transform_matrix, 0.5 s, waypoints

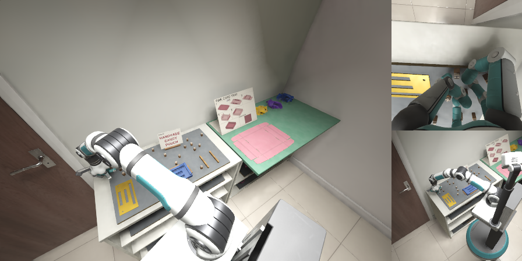R 715 160 44, 0 0 -100, 40 -91 0, 33, tips 0 28 100, 25 -8 109, 11 15 147, -16 22 108, -18 -6 147. Base. Camera 2 128 854, 51 -53 -67, -72 -69 0
matrix: 0.915 0.404 0.002 0.715 0.404 -0.915 -0.004 0.160 0.000 0.004 -1.000 0.044; gripper: 0.033; thumb: 0.000 0.028 0.100; index: 0.025 -0.008 0.109; middle: 0.011 0.015 0.147; ring: -0.016 0.022 0.108; little: -0.018 -0.006 0.147
base: 0.000 0.000 0.000

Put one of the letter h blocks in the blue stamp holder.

gripper: 0.014; index: 0.026 -0.008 0.109; middle: 0.002 0.002 0.141; ring: -0.016 0.022 0.109; little: -0.006 -0.002 0.144
